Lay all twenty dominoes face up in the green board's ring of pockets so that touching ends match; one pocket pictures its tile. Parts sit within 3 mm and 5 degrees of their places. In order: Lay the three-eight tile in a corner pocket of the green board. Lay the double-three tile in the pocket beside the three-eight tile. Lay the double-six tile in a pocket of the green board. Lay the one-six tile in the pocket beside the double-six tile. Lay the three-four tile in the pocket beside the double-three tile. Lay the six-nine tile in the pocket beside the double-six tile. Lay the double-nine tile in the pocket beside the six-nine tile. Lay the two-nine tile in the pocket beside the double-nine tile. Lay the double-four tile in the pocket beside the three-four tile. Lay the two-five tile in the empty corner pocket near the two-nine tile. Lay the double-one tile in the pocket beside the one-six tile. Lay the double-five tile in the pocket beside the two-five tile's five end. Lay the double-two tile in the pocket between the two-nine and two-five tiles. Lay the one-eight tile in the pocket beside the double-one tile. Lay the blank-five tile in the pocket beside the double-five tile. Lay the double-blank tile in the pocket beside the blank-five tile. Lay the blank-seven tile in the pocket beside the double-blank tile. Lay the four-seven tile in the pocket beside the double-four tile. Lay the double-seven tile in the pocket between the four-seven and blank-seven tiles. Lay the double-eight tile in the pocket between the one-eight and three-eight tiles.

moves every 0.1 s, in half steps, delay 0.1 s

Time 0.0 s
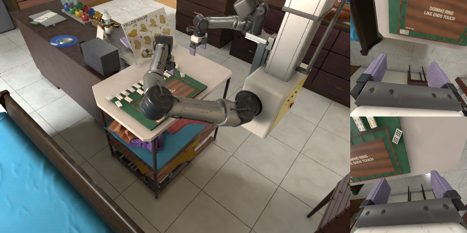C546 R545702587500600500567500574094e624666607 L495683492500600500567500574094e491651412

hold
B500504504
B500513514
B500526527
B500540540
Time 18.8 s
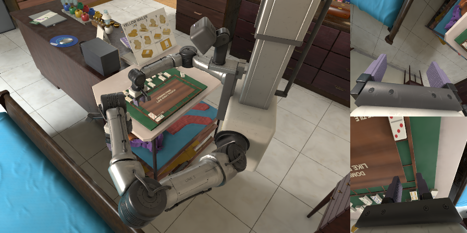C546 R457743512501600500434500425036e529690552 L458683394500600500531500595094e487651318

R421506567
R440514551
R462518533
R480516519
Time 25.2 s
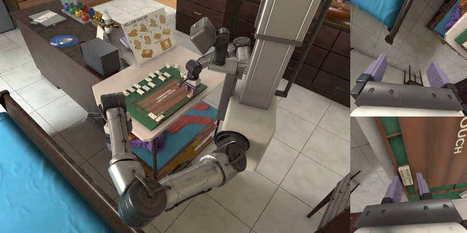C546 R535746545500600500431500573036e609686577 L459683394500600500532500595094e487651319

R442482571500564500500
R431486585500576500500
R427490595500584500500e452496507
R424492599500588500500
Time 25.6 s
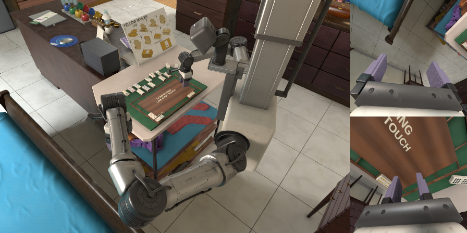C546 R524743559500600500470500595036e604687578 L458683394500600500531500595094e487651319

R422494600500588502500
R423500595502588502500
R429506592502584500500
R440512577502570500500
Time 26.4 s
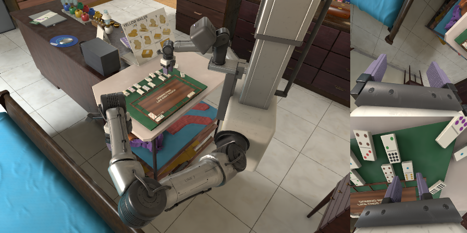C546 R499745591500600499564501577036e579689577 L458683394500600500532500595094e487651319

R497504503502502500500
hold
R500500500
R502504500
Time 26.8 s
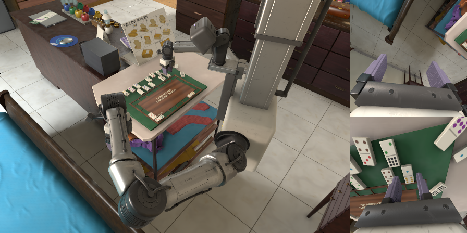C546 R498746592500600500566500575036e578689577 L458683394500600500532500595094e487651319

R500516500
R498528500
R498528500e496500499
R498522500500500500482
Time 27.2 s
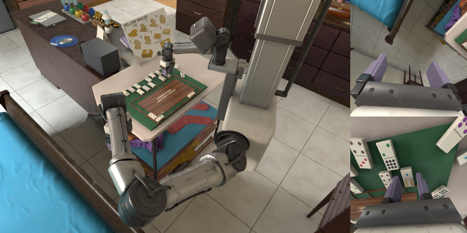C546 R498750592500600500566500575036e578691577 L458683394500600500531500595094e487651319

R498510500
R500504500
hold
hold
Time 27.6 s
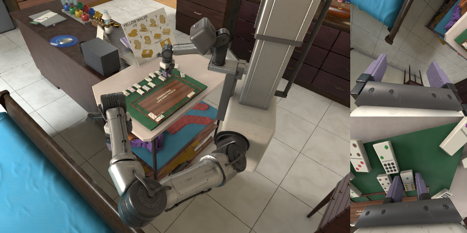C546 R498752592500600500566500575024e577690577 L458683394500600500531500595094e487651319

hold
R500498500
R500484500
R500470498500498500500
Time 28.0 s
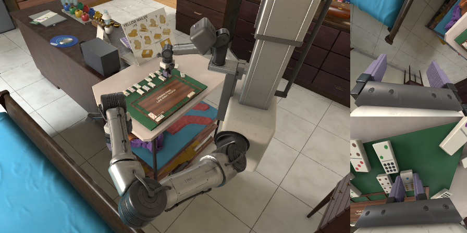C546 R498751592500600500566500575023e577690577 L458683394500600500532500595094e487651319

R505468487500490500500
R514474472500480500500
R527480449500462500500
R537484428500446500500
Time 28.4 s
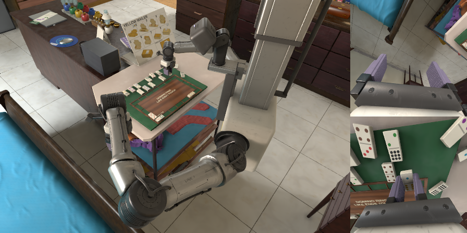C546 R500745588500600500558500582023e580689577 L458683394500600500532500595094e487651319

R544488412500436500500
R546490403498430498500
R547494401498428498500
R549496401500426498500
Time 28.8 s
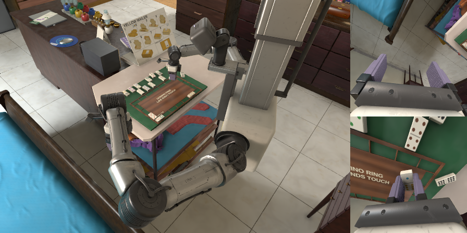C546 R510743567500600500507500600023e591687578 L458683394500600500532500595094e487651319

R549500401500426500500
R549504401498428500500e514494499
R547510401498428498500
R546512405500428498500
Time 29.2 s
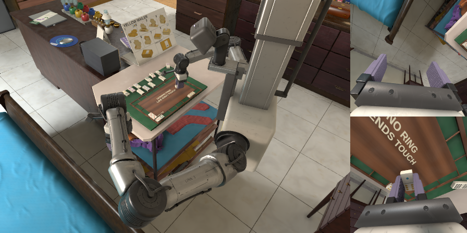C546 R521743546500600500455500589023e595687579 L458683394500600500532500595094e487651319

R539516419500440498500
R531516438500454500500
R518516461498470500500
R510512479498484500500
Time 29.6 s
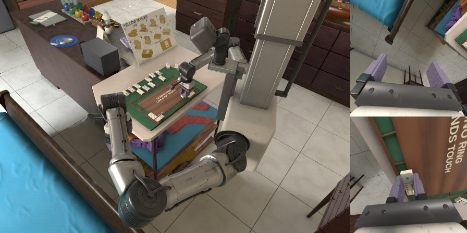C546 R527746533500600500428499569023e594688578 L458683394500600500531500595094e487651318

R504508491
R502502498500498500500
R500500500
hold
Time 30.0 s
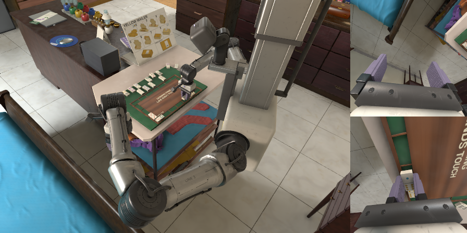C546 R528748531500600500425500566023e593689578 L458683394500600500532500595094e487651319

R500502500
R500510500
R500520500
R500522500
R500518500
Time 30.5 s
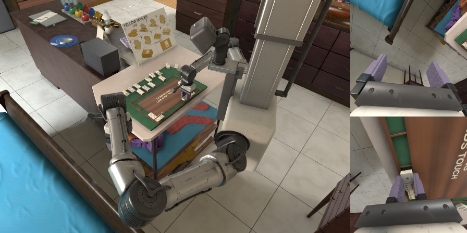C546 R528750531500600500425500566023e593689578 L458683394500600500532500595094e487651319

R498510500
hold
hold
R498500500500500500513
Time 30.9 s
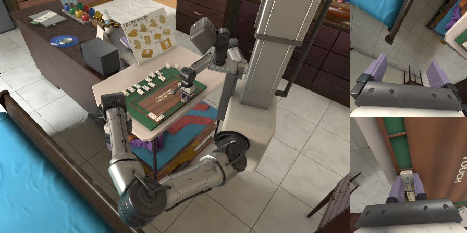C546 R528752531500600500425500566023e593690578 L459683394500600500532500595094e487651319

hold
hold
hold
hold
hold
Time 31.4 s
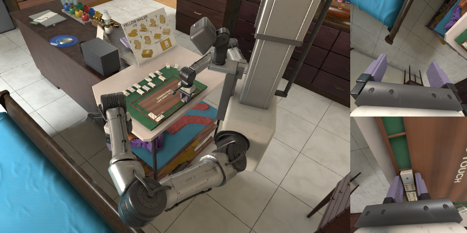C546 R528752531500600500425500566035e592690578 L458683394500600500532500595094e487651318

R502494500
R502480500
R493472506500506500500
R482472519500516500500
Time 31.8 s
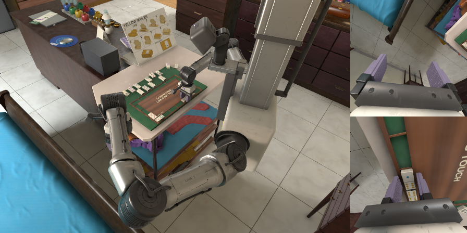C546 R528750531500600500425500566036e593690578 L458683394500600500532500595094e487651319

R464478539500534500500
R444482560500554500500
R428484578500570500500
R418486588500578500500e461492499
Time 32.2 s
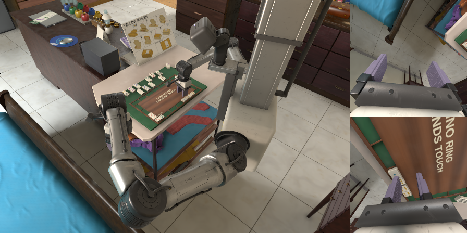C546 R521745539500600500443500582036e591689578 L459683394500600500531500595094e487651318

R412490592500582500500
R411492594502584500500
R411494596502586500500
R413498594500584502500
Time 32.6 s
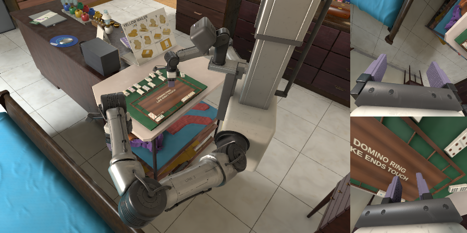C546 R500743560501600500507500600036e578688577 L458683394500600500532500595094e487651319

R413502594500584502500e427500484
R413506594502584500500
R421508584502576500500
R435514568502562502500
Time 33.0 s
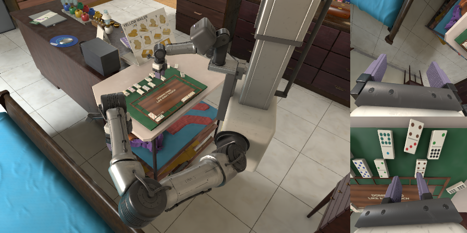C546 R484743578500600499557500582036e565689574 L459683394500600500531500595094e487651319

R455516547502544502500
R474514529502526500500
R487510515502512500500
hold
